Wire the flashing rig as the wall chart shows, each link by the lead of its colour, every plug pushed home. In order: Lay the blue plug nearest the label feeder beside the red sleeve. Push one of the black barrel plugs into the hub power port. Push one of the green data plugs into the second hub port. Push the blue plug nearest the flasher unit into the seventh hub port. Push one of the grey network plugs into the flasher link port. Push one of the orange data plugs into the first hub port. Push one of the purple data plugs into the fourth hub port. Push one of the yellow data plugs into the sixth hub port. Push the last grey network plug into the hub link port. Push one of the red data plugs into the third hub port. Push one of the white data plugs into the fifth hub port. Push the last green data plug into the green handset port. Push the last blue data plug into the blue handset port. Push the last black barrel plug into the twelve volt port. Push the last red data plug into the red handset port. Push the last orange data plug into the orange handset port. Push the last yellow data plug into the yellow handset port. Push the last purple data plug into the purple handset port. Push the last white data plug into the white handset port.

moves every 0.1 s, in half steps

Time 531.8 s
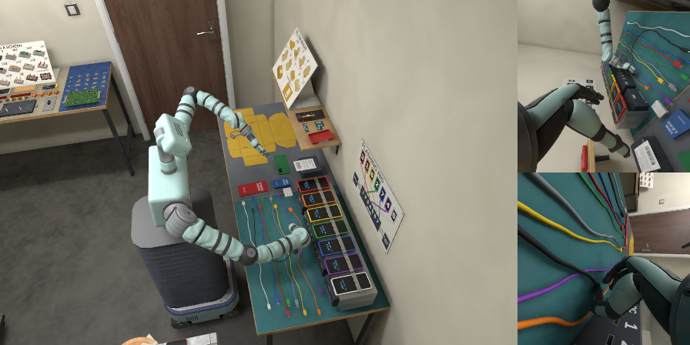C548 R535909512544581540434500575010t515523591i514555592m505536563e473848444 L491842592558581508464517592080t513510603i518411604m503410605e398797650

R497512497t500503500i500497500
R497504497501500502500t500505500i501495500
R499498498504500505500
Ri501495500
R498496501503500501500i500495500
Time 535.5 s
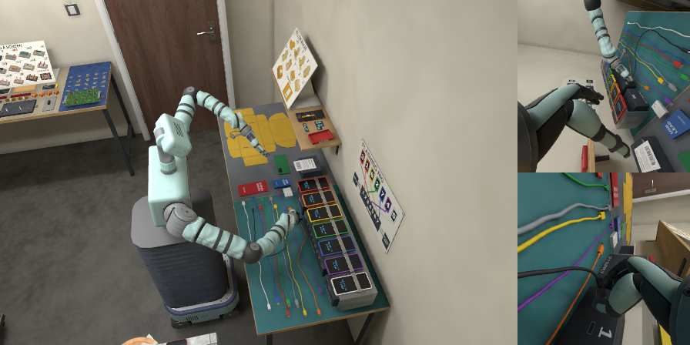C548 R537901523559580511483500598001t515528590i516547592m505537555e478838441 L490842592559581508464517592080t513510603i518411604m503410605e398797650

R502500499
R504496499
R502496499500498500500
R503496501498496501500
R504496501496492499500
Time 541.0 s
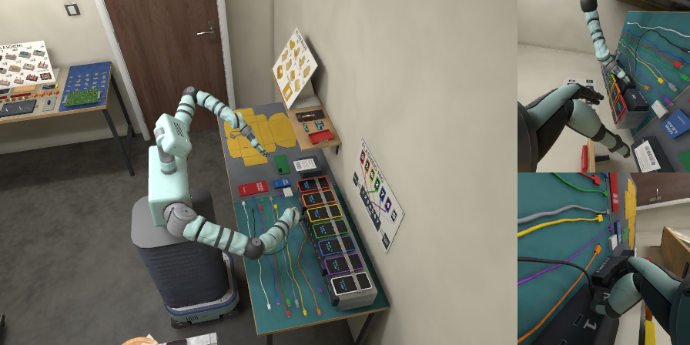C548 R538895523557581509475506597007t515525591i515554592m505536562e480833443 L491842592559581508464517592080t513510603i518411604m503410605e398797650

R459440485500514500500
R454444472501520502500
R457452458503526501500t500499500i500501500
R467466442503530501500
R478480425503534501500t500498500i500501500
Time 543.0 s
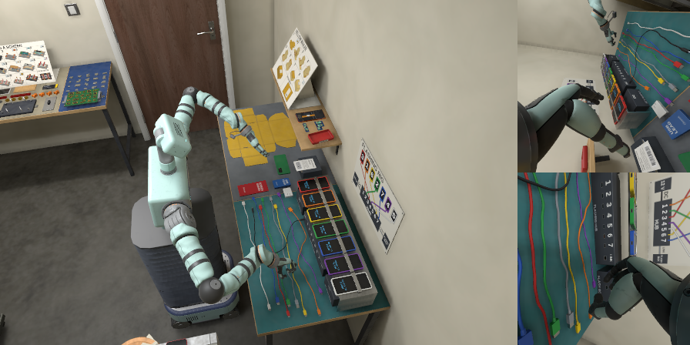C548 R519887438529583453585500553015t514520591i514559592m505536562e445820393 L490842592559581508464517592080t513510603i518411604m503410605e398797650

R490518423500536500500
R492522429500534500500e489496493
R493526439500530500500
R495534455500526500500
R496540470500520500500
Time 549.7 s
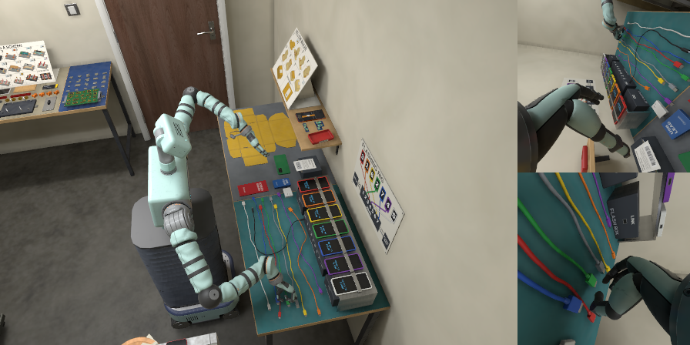C548 R515905417493583444599501488010t514523591i515556592m505536562e439845399 L491842592559581508464517592080t513510603i518411604m503410605e398797650

R503496509502466499500t500498500i500502500e495466480
R503496509502466499500t500498500i500502500
R503496509504470499500
R502496506502478499500
R501496502500488500500
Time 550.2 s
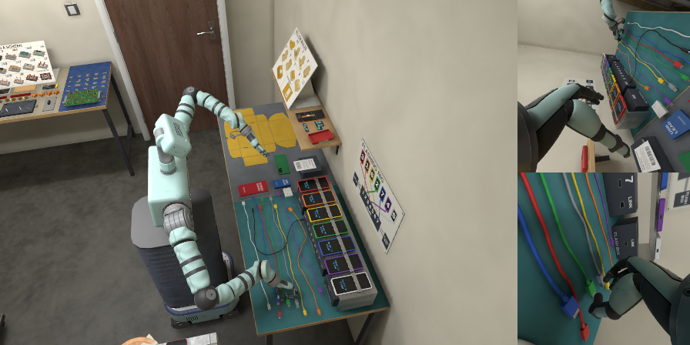C548 R517904419510584446598500518014t514521591i515558592m505536562e437838395 L491842592559581508464517592080t513510603i518411604m503410605e398797650

R498498501
hold
R498496501502500499500
hold
hold
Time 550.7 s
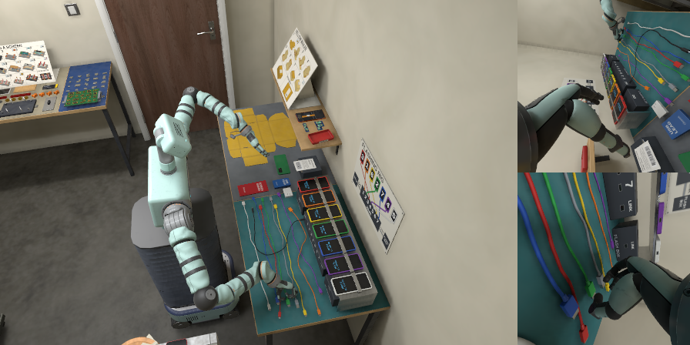C548 R517904420511584447598500520014t514521591i515559592m505536562e437837394 L491842592559581508464517592080t513510603i518411604m503410605e398797650

R497506499
R499514496
R499520496500498500500
R497524499
R497518497
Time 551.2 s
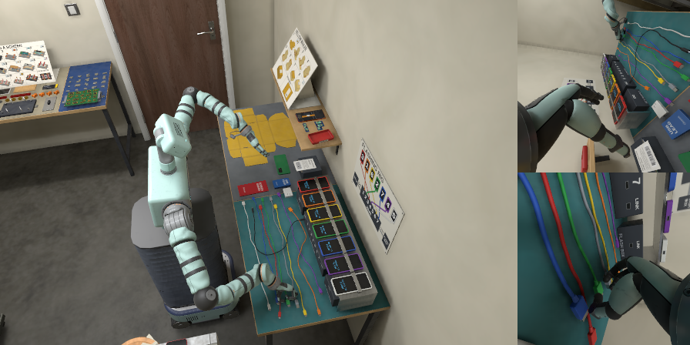C548 R517909419511584447598500520014t514521591i515559592m505536562e437840395 L491842592559581508464517592080t513510603i518411604m503410605e398797650

R497510499t500503500i500497500
R496506499501500496500t501505500i500495500
R497504499502500493500i500495500
Ri500495500
R499502498i501495500
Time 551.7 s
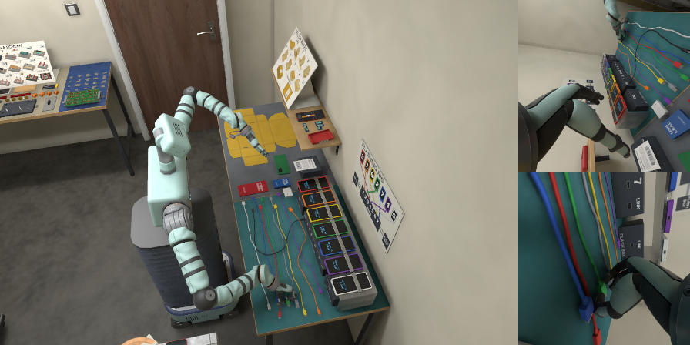C548 R517910419513584447598498520008t511525590i515554592m505536562e436841395 L490842592559581508464517592080t513510603i518411604m503410605e399797650

R497500499t503502500i501495500
Rt502499500i501495500
R496500499499500498500t501503498i501494497m500500499
Rt501510495i502488493m500500497
Rt502516492i503485490
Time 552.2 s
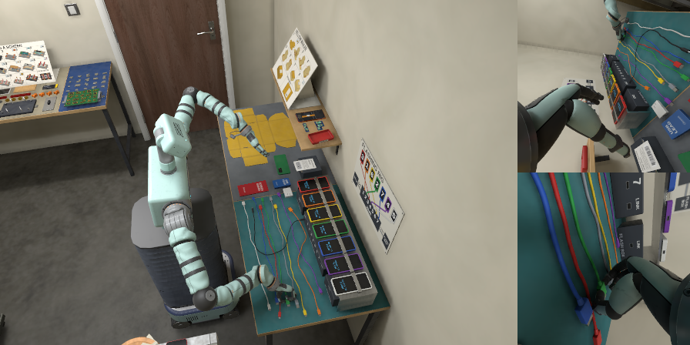C548 R517910419514584447598496520005t514526590i515550591m505536561e436841395 L490842592559581508464517592080t513510603i518411604m503410605e398797650

Rm500500497
Rt503517491i504484490m500500497
R497496499i503484490
R497492499m500500497
R497484499t502515492i503485491
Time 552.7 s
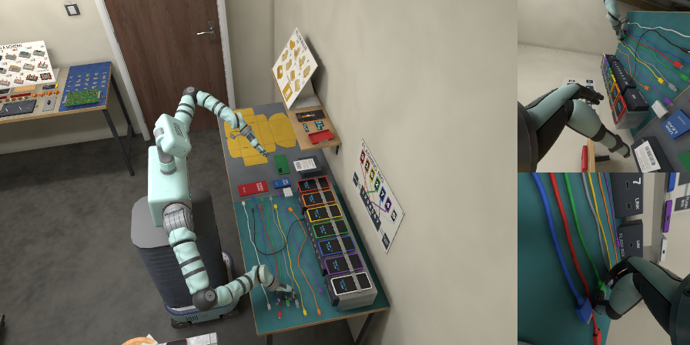C548 R517910419514584447598497520005t514526590i515550591m505536557e436841395 L491842592559581508464517592080t513510603i518411604m503410605e398797650

R498476501500496500500t501510495i502489494m500500497
R498468505500492500500t501507497i501492496
R496458508500486500500m500501498
R495452510501478502500
R494450513499472503500t501508496i501491496m500501499
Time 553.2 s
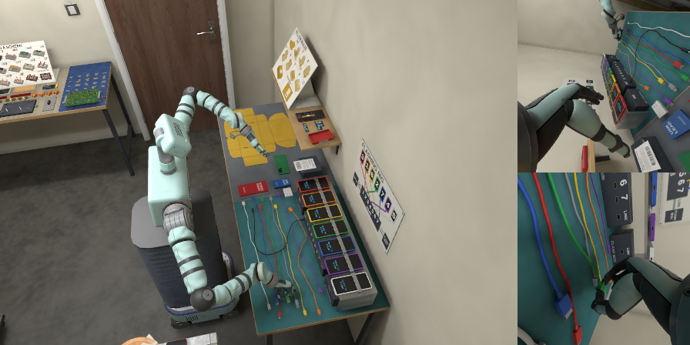C548 R516901421519584449595497531005t514526590i516550592m505537553e435832392 L491842592559581508464517592080t513510603i518411604m503410605e398797650

R495446515499468503500t501510495i502490494
R495444517501464502500t501512494i502488493
R497446520501464502500t501514493i502487492
R499450526499464503500t502515492i502486491
R503458539498464501500t502517491i502484490
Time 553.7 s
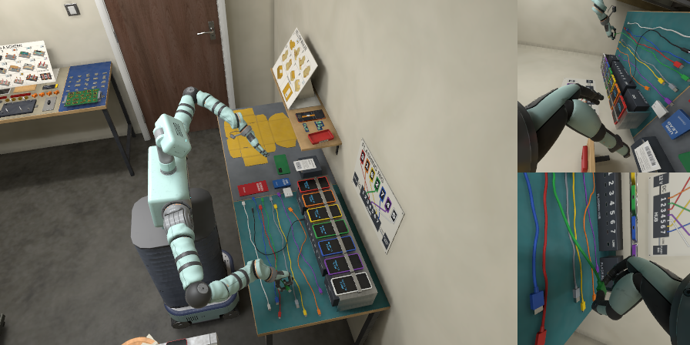C548 R516887426533584457579500561005t513526590i515550592m505538553e434815388 L490842592559581508464517592080t513510603i518411604m503410605e398797650

R506468553500464500500
R512480570501464502500t502515492i503485491
R516490586501464502500t503517491i503484489
R518498593502464499500t503515492i502485490
R520500597502464499500t503517491i503484489
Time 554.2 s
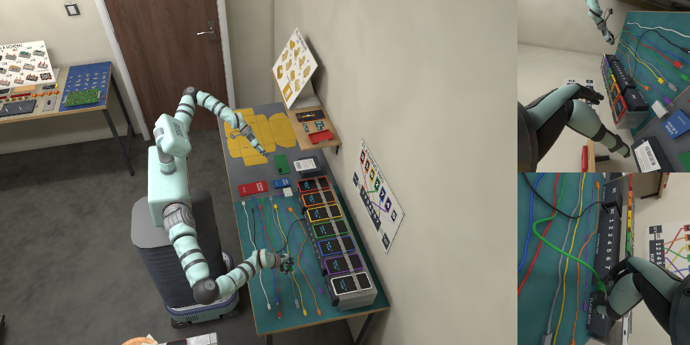C548 R521883447546584470554501584005t513526590i515550592m505538553e442817392 L491842592558581508464517592080t513510603i518411604m503410605e399797650

R520500599502462499500e557524535
R520498599502462499500e562518542
R520498599500464500500e561518546
R520500599500464500500e563514552
R520502597502464499500
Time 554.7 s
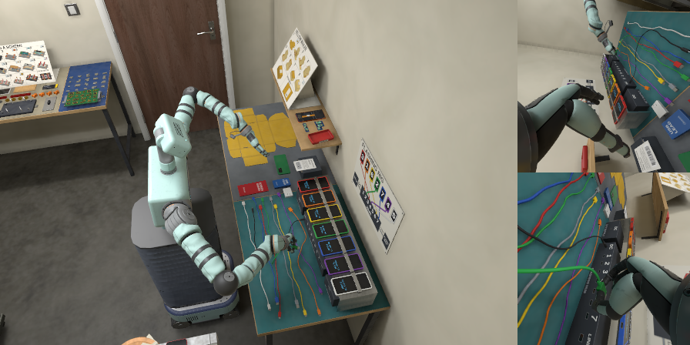C548 R528884476553584488521500598005t513526590i515550592m505538553e458823403 L491842592558581508464517592080t513510603i518411604m503410605e398797650

R520504593501466497500
R521512584501468497500
R521522571501470497500
R522530556501474496500
R522538545500478494500
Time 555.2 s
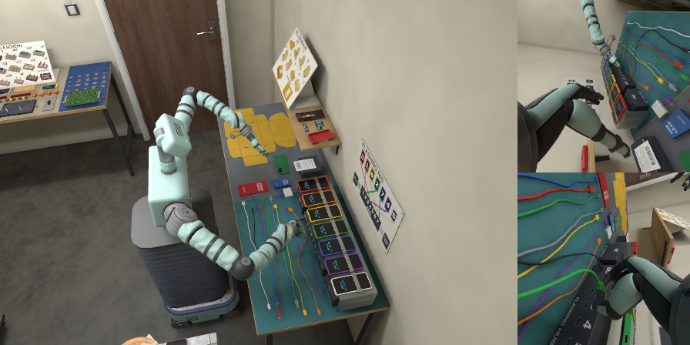C548 R535890498556583505491500600005t513526590i515550592m505538553e472826420 L491842592558581508464517592080t513510603i518411604m503410605e398797650

R520542531500484494500
R518540521501488496500
R515532512501492497500
R508522506499496498500
R504512501
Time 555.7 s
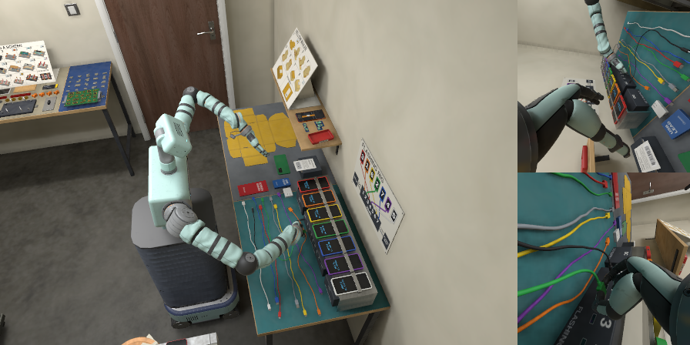C548 R540900504557581511481500598005t513526590i515550592m505538553e474837429 L491842592559581508464517592080t513510603i518411604m503410605e398797650

R502504499t502513493i503487492
Rt502508496i502491495m500501499
Rt501507497i501492496
hold
hold
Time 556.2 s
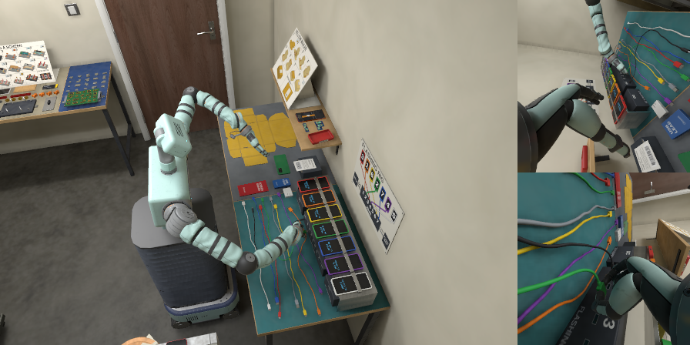C548 R540901504557581511481500598006t513526590i515550592m505538552e474838429 L490842592559581508464517592080t513510603i518411604m503410605e398797650

R502498499503500503500
R502498499505500509500
R502500499505500513500
R504498501504498511500
R504496501502498506500
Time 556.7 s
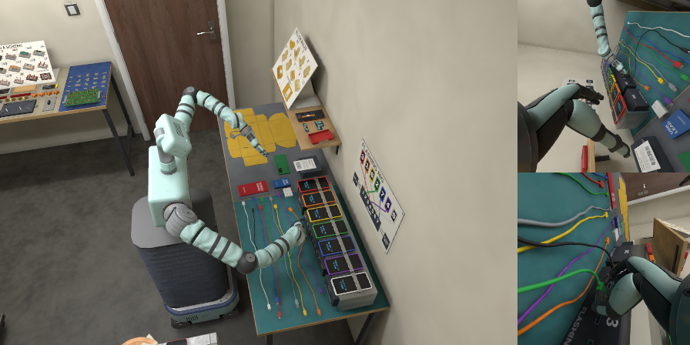C548 R541902505550585514480495598006t513526590i515550592m505539552e473840432 L491842592559581508464517592080t513510603i518411604m503410605e398797650

R503498501
R503496501497498499500
R504496501493496498500
R504496501491494499500t501509496i502492495m500499501
R504498501491494499500t501510495i502490494
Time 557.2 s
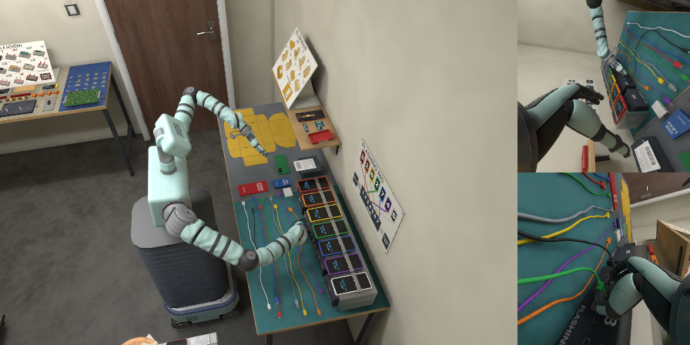C548 R542901505550586513477499597006t514526590i515550592m505538552e475839434 L490842592559581508464517592080t513510603i518411604m503410605e398797650

R504498501495496498500t501512494i503488493
Rt501514493i503487492
Rt501516492i503486491
Rt501517491i504484490
hold
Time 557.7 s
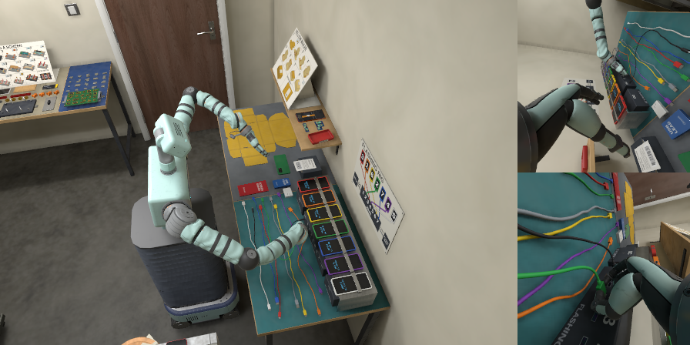C548 R543902505551586512475502597005t515526590i515550591m505538553e475839435 L490842592559581508464517592080t513510603i518411604m503410605e398797650

R503498501496498499500
R504498501494496500500
R504498501496496499500
R507498502497496499500
hold
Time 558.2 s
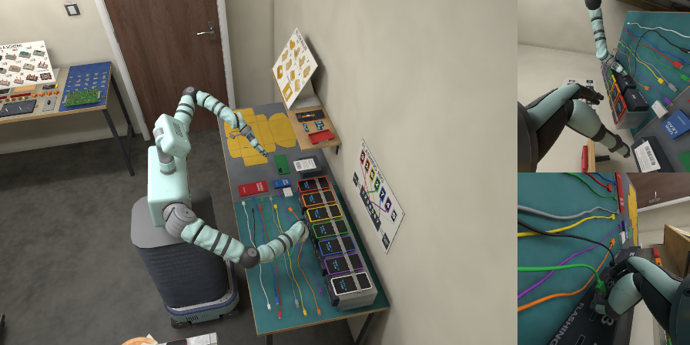C548 R543902505550586510472505596006t516525590i515550591m505538553e476838436 L490842592559581508464517592080t513510603i518411604m503410605e398797650

R507498502
hold
R509498501
R509500501
R509498501
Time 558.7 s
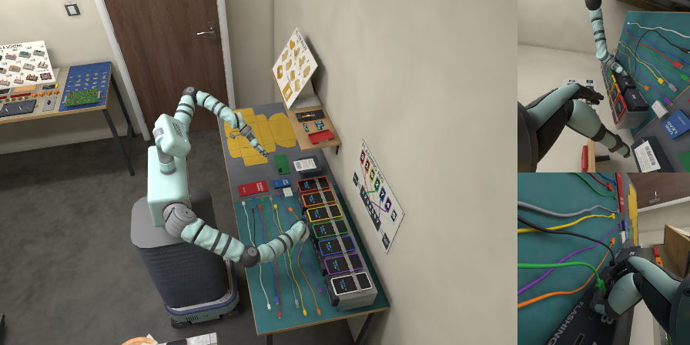C548 R544902505550586510472505596005t516526590i515550591m505538553e476839437 L490842592559581508464517592080t513510603i518411604m503410605e399797650

R509498501t498517491
R509498501
R509498501
R509498501
R509498501
